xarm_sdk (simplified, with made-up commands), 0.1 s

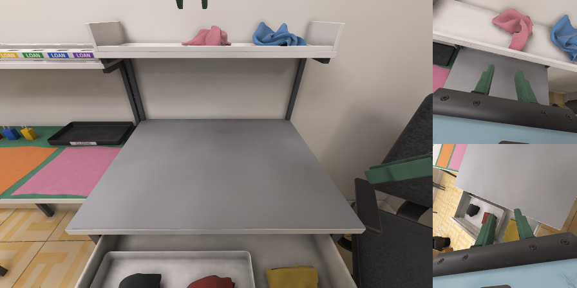R 450 -264 329, 37 60 -71, 57 -75 -34, 36. L 708 49 562, 78 1 -63, 1 -100 0, 39. Base. Head 0 36. Camera 244 0 538, 81 0 -59, 0 -100 0
right.set_servo_cartesian([449.8, -264.5, 328.7, -154.2, -38.3, 20.6])
right.set_gripper_position(275)
left.set_servo_cartesian([708.1, 48.5, 562.3, 179.9, -51.3, 0.5])
left.set_gripper_position(304)
base.move(0.0, 0.0, 0.0)
head.move(-0.1, 36.0)

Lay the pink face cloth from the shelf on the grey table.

base.move(4.0, 0.0, 0.0)
